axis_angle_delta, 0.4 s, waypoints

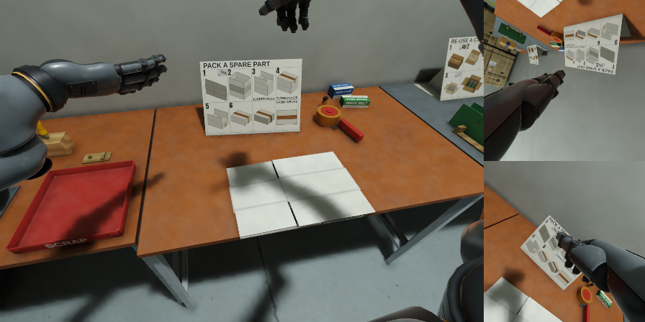R 555 -235 1304, 0 0 -100, 100 0 0, 0, tips 67 95 79, 27 81 105, 6 85 110, -16 79 106. L 619 125 1293, 94 -10 33, -6 90 44, 28, tips 58 -103 74, 33 -143 96, 6 -153 102, -22 -144 97. Base. Head -14 46. Camera 129 -20 1442, 68 -17 -72, -25 -97 0

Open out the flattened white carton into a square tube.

right position: 0.0 0.0 0.0; rotation: 0.21 -0.97 0.11 0.1; thumb: 0.0 0.0 0.0; index: 0.0 0.0 0.0; middle: 0.0 0.0 0.0; ring: 0.0 0.0 0.0
left position: 0.3 4.4 -13.9; rotation: -0.61 0.69 0.38 58.8; gripper: 2.8; thumb: 0.0 -0.1 0.0; index: 0.0 0.0 0.1; ring: 0.0 0.0 0.0
head: 0.0 -0.1
